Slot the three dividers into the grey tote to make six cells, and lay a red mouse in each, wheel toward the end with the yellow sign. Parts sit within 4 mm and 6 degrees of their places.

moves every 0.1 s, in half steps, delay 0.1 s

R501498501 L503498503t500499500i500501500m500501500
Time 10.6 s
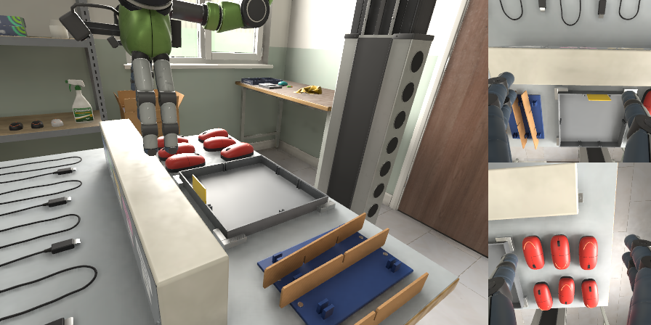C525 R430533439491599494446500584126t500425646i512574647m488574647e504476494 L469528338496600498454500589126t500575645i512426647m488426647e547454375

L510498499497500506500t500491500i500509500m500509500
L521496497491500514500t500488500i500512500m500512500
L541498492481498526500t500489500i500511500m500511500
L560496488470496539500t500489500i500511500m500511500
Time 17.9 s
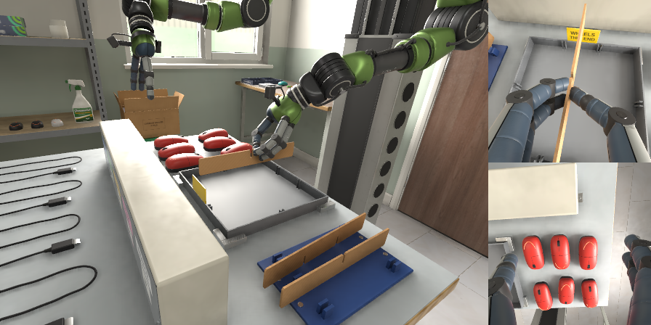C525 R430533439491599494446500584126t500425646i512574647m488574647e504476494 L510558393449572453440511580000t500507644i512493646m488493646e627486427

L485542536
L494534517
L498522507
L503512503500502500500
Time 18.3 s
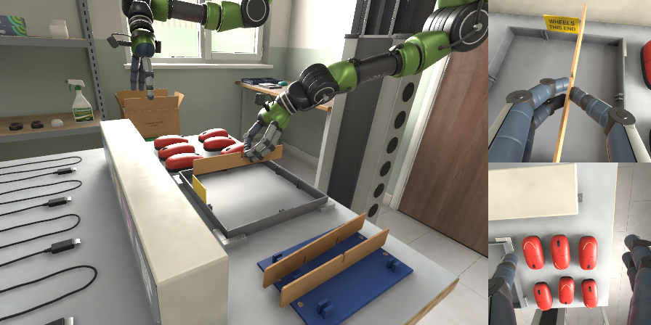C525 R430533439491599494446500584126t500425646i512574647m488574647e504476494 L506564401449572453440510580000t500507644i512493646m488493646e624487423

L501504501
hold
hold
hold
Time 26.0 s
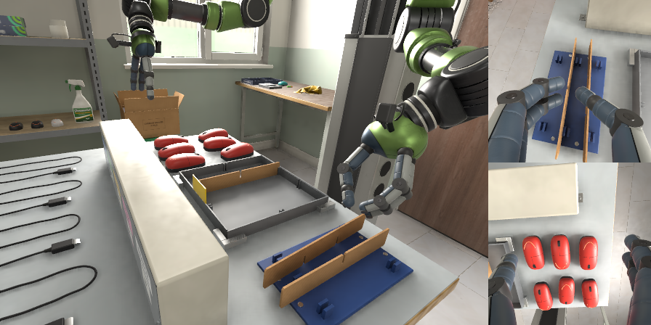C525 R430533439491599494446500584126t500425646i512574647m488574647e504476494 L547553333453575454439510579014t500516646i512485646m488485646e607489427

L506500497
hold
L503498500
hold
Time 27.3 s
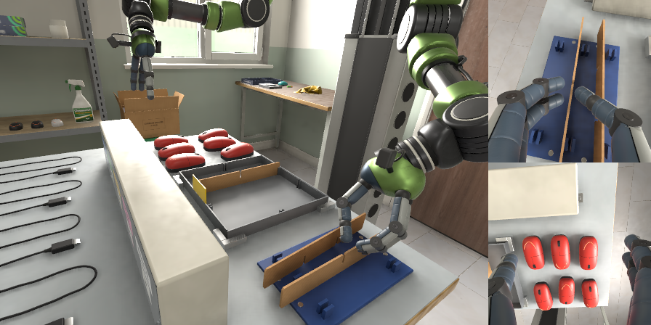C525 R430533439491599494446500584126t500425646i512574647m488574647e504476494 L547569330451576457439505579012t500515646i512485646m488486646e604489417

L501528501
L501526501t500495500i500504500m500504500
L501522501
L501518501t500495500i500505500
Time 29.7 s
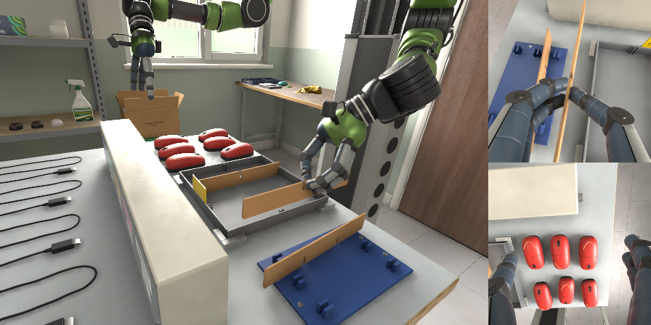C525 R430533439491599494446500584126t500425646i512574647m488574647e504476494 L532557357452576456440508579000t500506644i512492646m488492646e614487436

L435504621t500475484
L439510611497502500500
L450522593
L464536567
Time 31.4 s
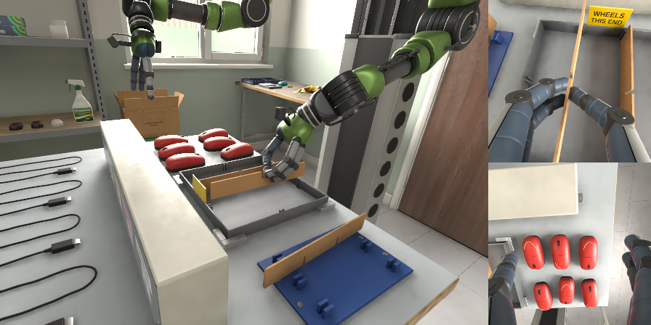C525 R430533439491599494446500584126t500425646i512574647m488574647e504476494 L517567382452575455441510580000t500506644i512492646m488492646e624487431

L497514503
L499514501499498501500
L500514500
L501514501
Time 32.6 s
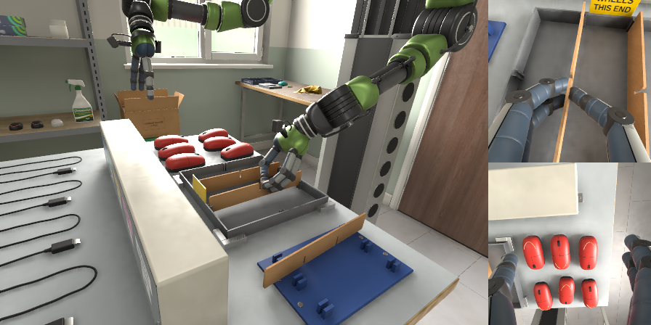C525 R430533439491599494446500584126t500425646i512574647m488574647e504476494 L517574382452575454439510579000t500506644i512492646m488492645e621487429

L504516502
hold
hold
hold
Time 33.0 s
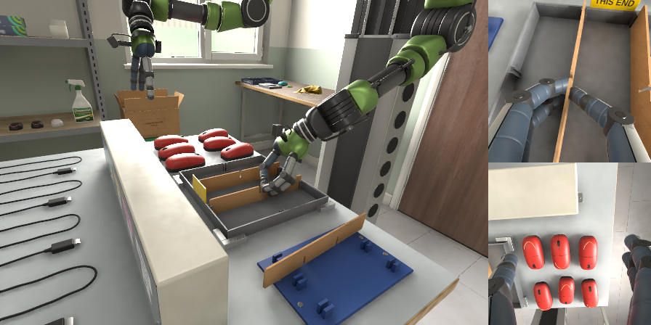C525 R430533439491599494446500584126t500425646i512574647m488574647e504476494 L517576382452574453439510579000t500506644i512493646m488492645e620488428

hold
Lt500485492i500514493m500514494
Lt500497499i500503499m500503499
Lt500501500i500499500m500499500
L501502501t500502500i500498500m500498500
Lt500503500i500497500m500497500
Lt500506500i500496500m500495500
Lt500507500i500495500m500494500
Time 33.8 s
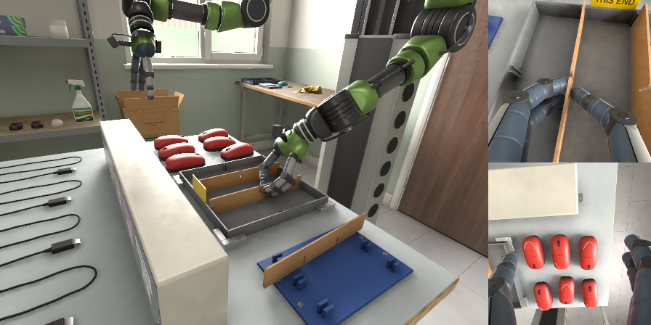C525 R430533439491599494446500584126t500425646i512574647m488574647e504476494 L517576383452575454439510579003t500509645i512489646m488489646e620488428

Lm500497500
Lt500503501m500499501
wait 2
L503498500
L503496500
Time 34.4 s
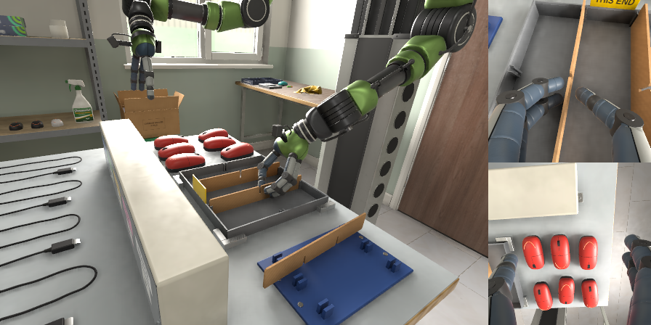C525 R430533439491599494446500584126t500425646i512574647m488574647e504476494 L517576383452575454439510579014t500516646i512485646m488485647e620488428

hold
L501490501
L501480501
L503464497503500500500
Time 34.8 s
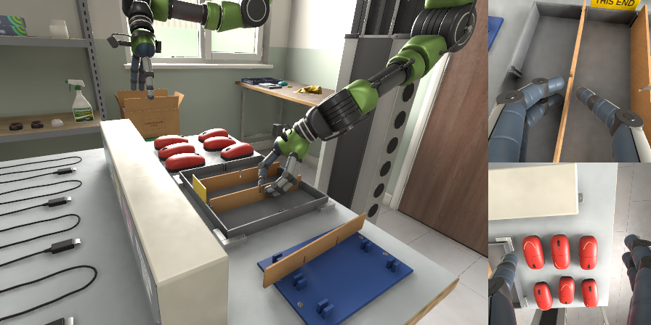C525 R430533439491599494446500584126t500425646i512574647m488574647e504476494 L517576382452575454439510579014t500516646i512485646m488485647e620487428

L506442489504502502500
L515426472508502503500
L530418450515502505500
L545422425517502503500
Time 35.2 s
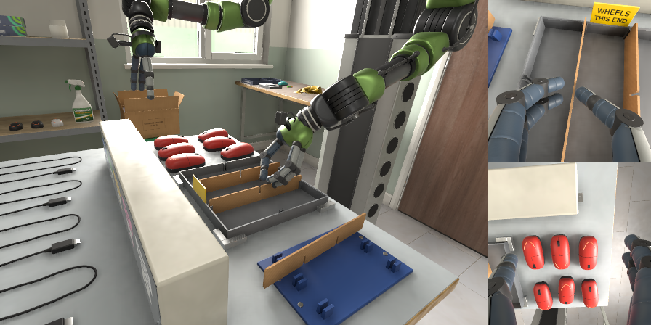C525 R430533439491599494446500584126t500425646i512574647m488574647e504476494 L517569381451575456440508579014t500516646i512485646m488485647e623487431

L556428402514500503500
L565438388506498500500
L569452378496494496500
L572464375488490492500
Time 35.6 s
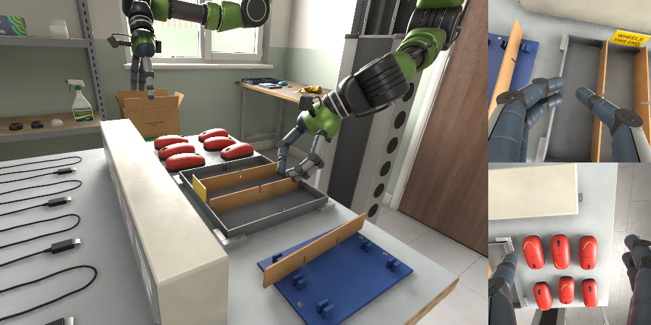C525 R430533439491599494446500584126t500425646i512574647m488574647e504476494 L526556366450578462440501580014t500516646i512485646m488485647e619487436

L574478377486488491500
L568488388486490494500
L554496409490492495500
L539500436493494498500
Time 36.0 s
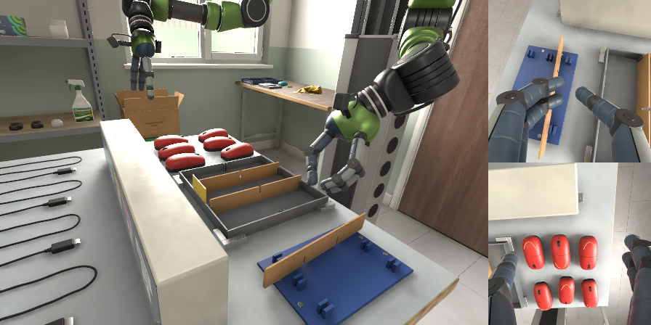C525 R430533439491599494446500584126t500425646i512574647m488574647e504476494 L537553347454577455436508577014t500516646i512485646m488485647e612488434

L523500463
hold
hold
hold
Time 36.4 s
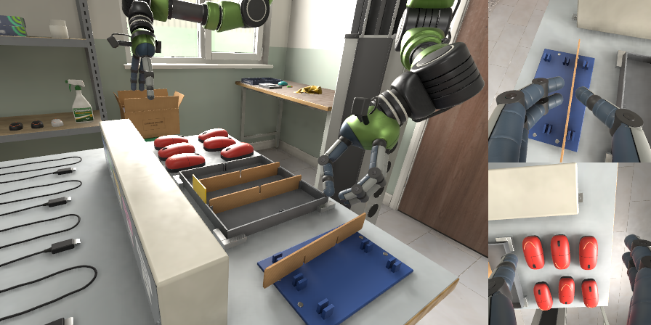C525 R430533439491599494446500584126t500425646i512574647m488574647e504476494 L541553341456576452435510575014t500516646i512485646m488485647e610488432

hold
L496510498
L492524494
L483548488
L481570485
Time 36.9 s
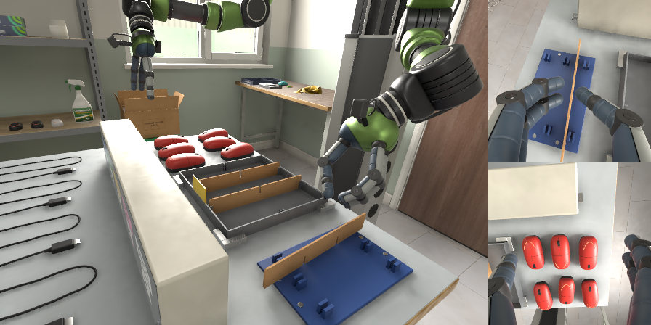C525 R430533439491599494446500584126t500425646i512574647m488574647e504476494 L540554340456576452435510575014t500516646i512485646m488485647e609488431

L482582487
L488582490
L495574494
L499562499t500496500i500504500m500504500
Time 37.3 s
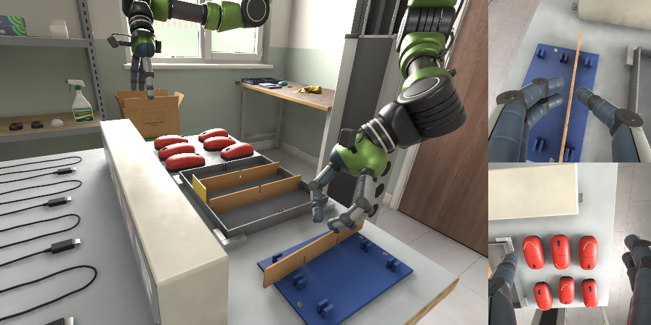C525 R430533439491599494446500584126t500425646i512574647m488574647e504476494 L537564338456576452435510575014t500516646i512485646m488485647e607489424

L501546501t500495500m500505500
L503532503t500495500i500504500m500505500
L501518501t500495500i500505500m500506500
Lt500495500m500505500
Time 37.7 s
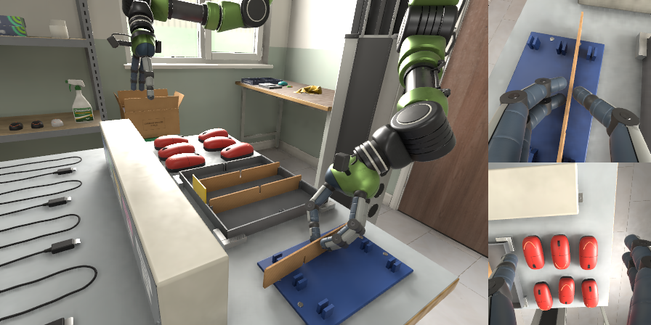C525 R430533439491599494446500584126t500425646i512574647m488574647e504476494 L537574337456576452435510575006t500512646i512488646m488489647e605489420

Lt500495500i500505500m500506500
Lt500500499i500502500m500501500
Lt500489494i500508496m500509495
Lt500478487i500516491m500518490
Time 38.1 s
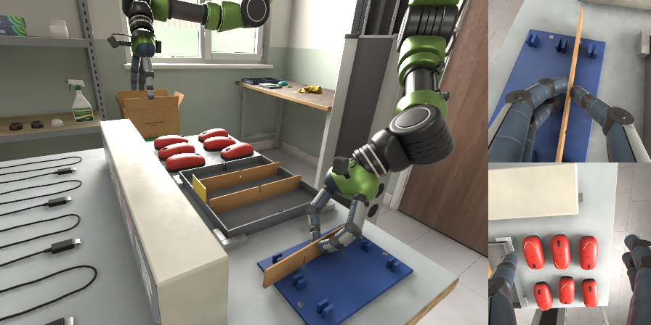C525 R430533439491599494446500584126t500425646i512574647m488574647e504476494 L537575337456576452435510575000t500509646i512491647m488492648e605489420

Lt500471482i500522488m500523487
Li500521489
L501490501t500473483
L501478501
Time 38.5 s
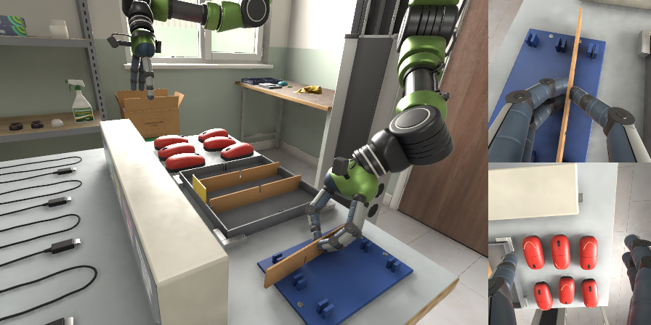C525 R430533439491599494446500584126t500425646i512574647m488574647e504476494 L537576337456576452435510575000t500507644i512493646m488493646e604489420

L501456501
L500430503499502499500
L497418508499508499500
L491420519497518497500
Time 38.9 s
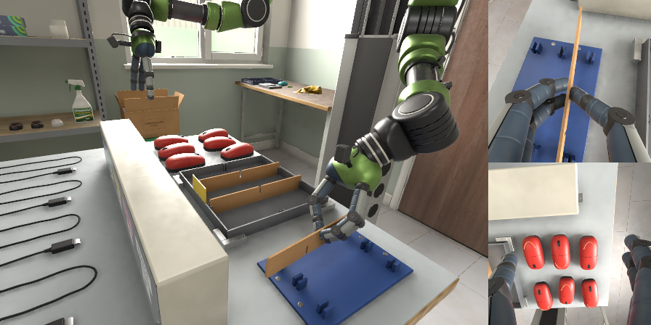C525 R430533439491599494446500584126t500425646i512574647m488574647e504476494 L537569338456576452435510575000t500507644i512493646m488493646e606489422

L485438533496532496500
L476460547493546493500
L470478558493556493500
L465488562493562493500
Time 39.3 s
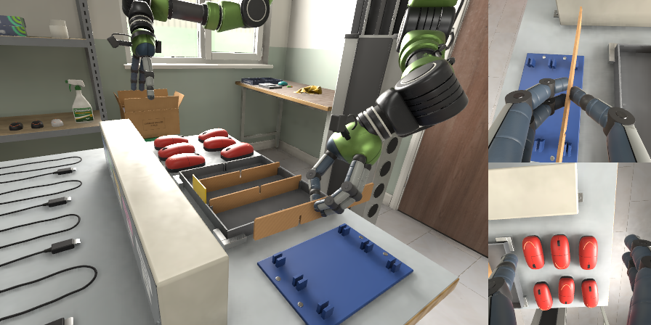C525 R430533439491599494446500584126t500425646i512574647m488574647e504476494 L534559343450576458449514585000t500507644i512493646m488493646e607489425

L464492564493564493500
L464494567496564493500
L464496567497564494500
L464496567499564496500
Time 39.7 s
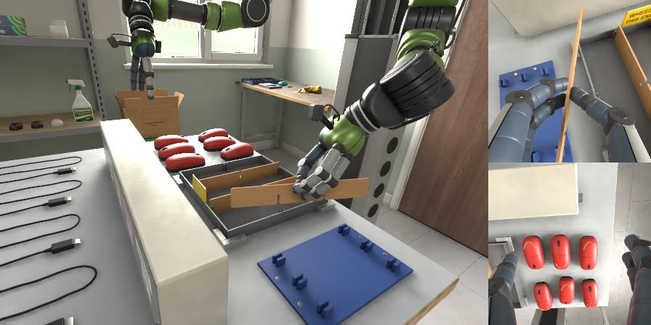C525 R430533439491599494446500584126t500425646i512574647m488574647e504476494 L528558353442577474481519596000t500507644i512493646m488493646e606489423

L462498565499566496500
L462500565500566497500t500474484m500523487
L461502567501566499500
L461502567504566499500
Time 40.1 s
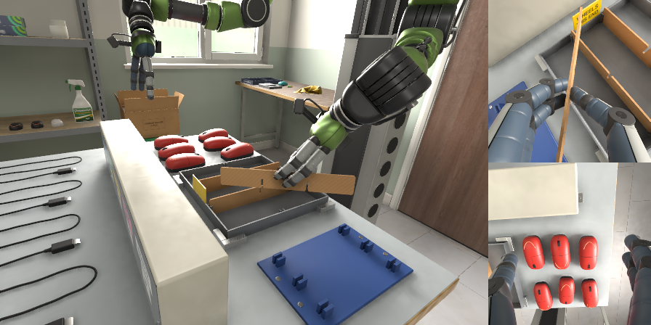C525 R430533439491599494446500584126t500425646i512574647m488574647e504476494 L521558364438578495516520597000t500507644i512493646m488493646e603489418

L461504567507566499500
L459504568507566499500
L459506568510564499500
L458506569511564500500
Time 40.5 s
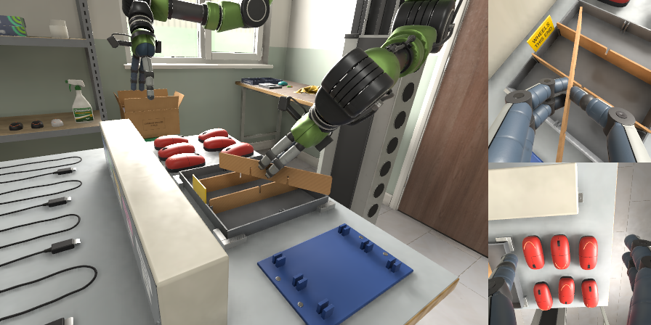C525 R430533439491599494446500584126t500425646i512574647m488574647e504476494 L515559375441578519549517586000t500507644i512493646m488493646e597488411

L459508565513560499500
L462514560513556499500
L471516549510544499500
L482518533507530499500
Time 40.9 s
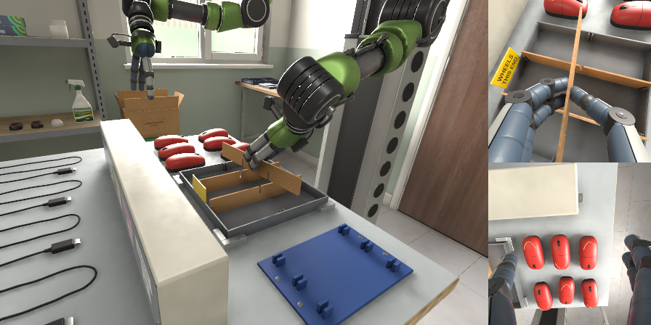C525 R430533439491599494446500584126t500425646i512574647m488574647e504476494 L509561385451576541574512567000t500507644i512493646m488493646e586486404

L492514521
L498508510503508500500
hold
hold
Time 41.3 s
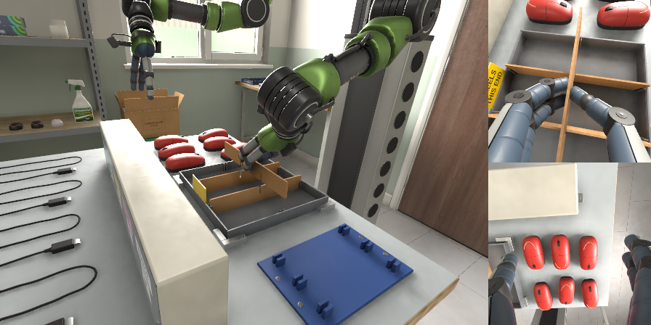C525 R430533439491599494446500584126t500425646i512574647m488574647e504476494 L507563389455575548580510559000t500507644i512493646m488493646e580483401

hold
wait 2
L501500501
L501504501499500501500
L503508503
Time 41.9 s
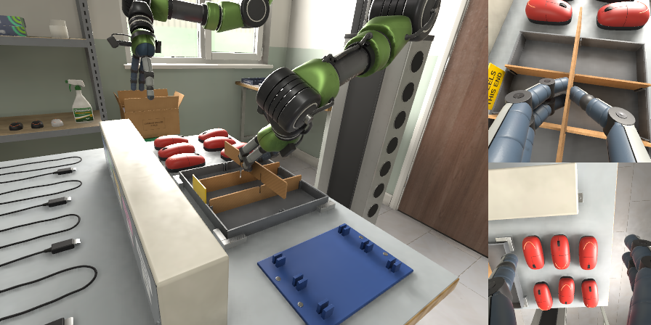C525 R430533439491599494446500584126t500425646i512574647m488574647e504476494 L507563389455575549580510559000t500507644i512493646m488493646e579483400

L501512504497502503500
L501514504
L501514504
L503514503t500475485i500522488
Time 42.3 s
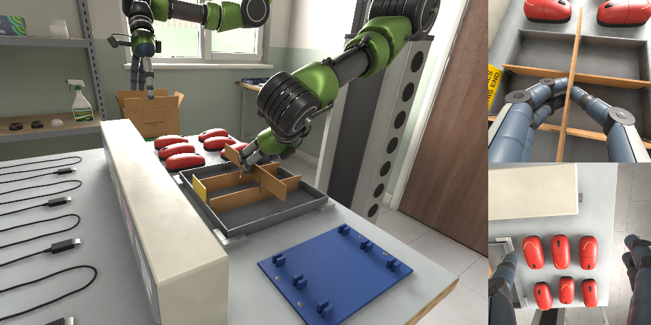C525 R430533439491599494446500584126t500425646i512574647m488574647e504476494 L507566389455575548581511558000t500507644i512493646m488493646e579483400

L503514503499500501500
L501514501
L501514501
L501516501
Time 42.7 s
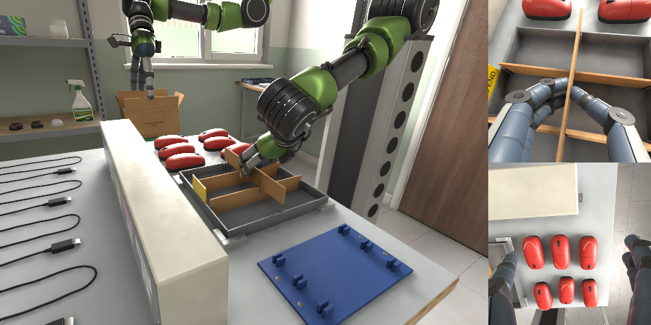C525 R430533439491599494446500584126t500425646i512574647m488574647e504476494 L507568389454575548581512558000t500507644i512493646m488493646e578483400

L503514500
L504514502
L504514502
L504514502
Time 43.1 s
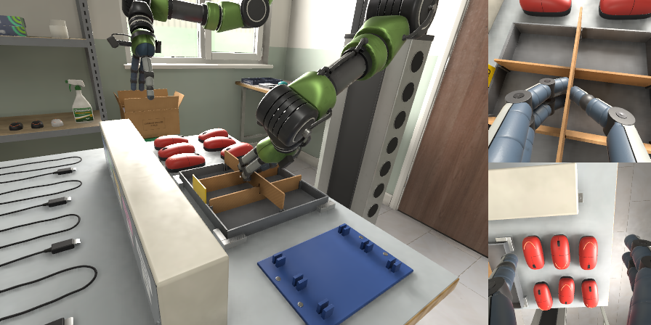C525 R430533439491599494446500584126t500425646i512574647m488574647e504476494 L507570389454575548581512558000t500507644i512493646m488493646e577482399

L503516503
L503516503
L503518503
L501518504
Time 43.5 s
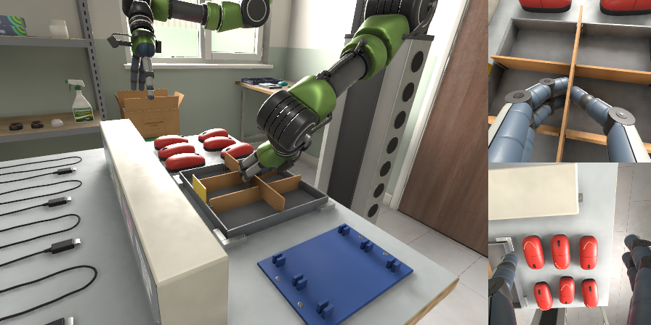C525 R430533439491599494446500584126t500425646i512574647m488574647e504476494 L507573389454575547580512558000t500506644i512493645m488493646e576481397

L501518504
L503514506
L503514506
L503514506
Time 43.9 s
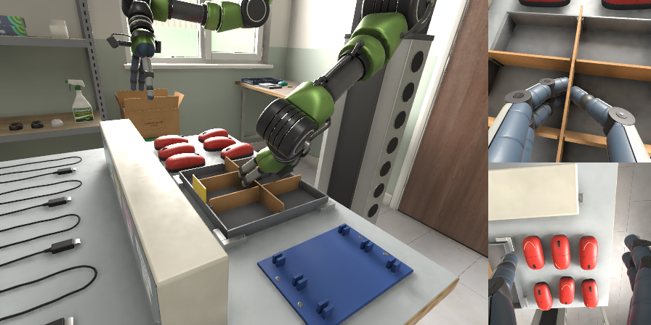C525 R430533439491599494446500584126t500425646i512574647m488574647e504476494 L507575389454575548580512558000t500507644i512493645m488493646e573480396

L503514506
hold
hold
hold
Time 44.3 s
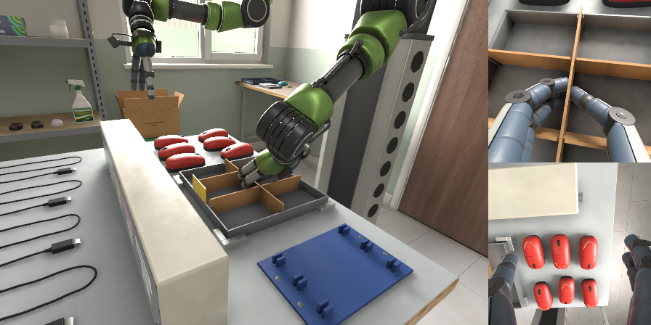C525 R430533439491599494446500584126t500425646i512574647m488574647e504476494 L507576389454575548580513558000t500506644i512493645m488493646e572479394

hold
L500500500500500500500
hold
hold
L501500501
